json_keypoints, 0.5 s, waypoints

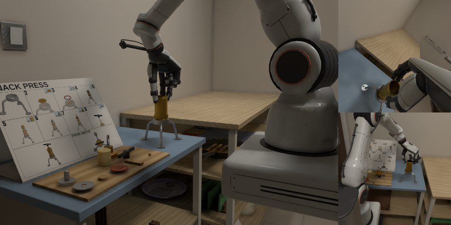R 602 -307 187, -1 0 -100, 7 -100 0, 60, tips 21 26 177, 33 107 178, 9 107 178, -14 57 94, -31 56 84. Base. Camera 14 710 324, 47 -87 -17, -88 -47 0
{"arm": {"points": [603.7, -307.0, 306.8, 599.4, -266.7, 187.0, 604.7, -346.4, 186.6], "thumb": [21.4, 25.6, 176.8], "index": [33.5, 106.8, 178.0], "middle": [9.0, 106.8, 178.1], "ring": [-14.0, 57.2, 93.9], "little": [-30.8, 56.3, 83.7]}, "base": [0.0, 0.0, 0.000]}

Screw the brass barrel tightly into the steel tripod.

{"arm": {"points": [600.0, -305.7, 308.8, 574.3, -274.9, 188.8, 626.4, -335.3, 188.7], "thumb": [21.4, 25.7, 176.8], "index": [33.3, 106.0, 177.9], "ring": [-14.0, 57.4, 94.3], "little": [-30.5, 55.4, 83.9]}, "base": [0.1, -0.1, 0.001]}
